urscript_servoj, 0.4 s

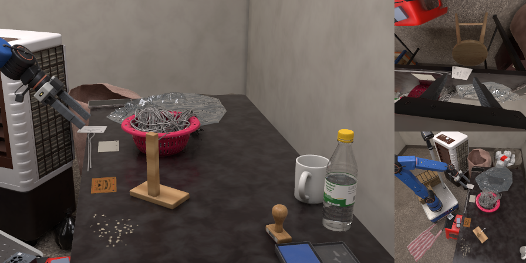R joints -77 -12 135 -56 33 -98, 510 393 34, 57 42 -70, -59 81 1, 80. Camera 1749 -672 564, -55 76 -34, 81 59 0
servoj([-1.3362, -0.2174, 2.3491, -0.9823, 0.5825, -1.7042])
rq_move(97)

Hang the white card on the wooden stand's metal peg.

servoj([-1.3625, -0.2015, 2.3886, -1.0586, 0.5810, -1.5841])
